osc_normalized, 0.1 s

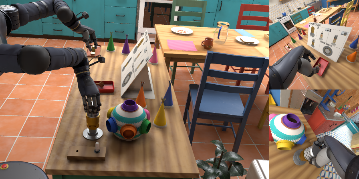R 533 -44 947, 0 1 -100, 61 -79 -1, 41, tips 14 19 124, 21 76 125, 3 75 125, -12 70 122, -28 72 109. L 459 312 1073, 33 -14 -93, -38 -92 0, 16, tips 15 -25 124, 15 -69 126, 7 -44 74, -10 -40 66, -21 -38 59. Base. Camera 742 -1024 1615, -3 87 -50, 99 8 7

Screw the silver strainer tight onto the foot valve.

[0.000, 0.000, 0.000, 0.005, -0.002, -0.209, 0.45, 0.001, -0.006, 0.004, 0.000, 0.000, 0.000, 0.000, 0.000, 0.000, 0.000, 0.000, 0.000, 0.000, 0.000, 0.000, 0.000, 0.000, 0.000, 0.000, 0.000, 0.000, 0.66, 0.000, 0.000, 0.000, 0.000, 0.000, 0.000, 0.000, 0.000, 0.000, 0.000, 0.000, 0.000, 0.000, 0.000, 0.000, 0.000, 0.000, 0.000]
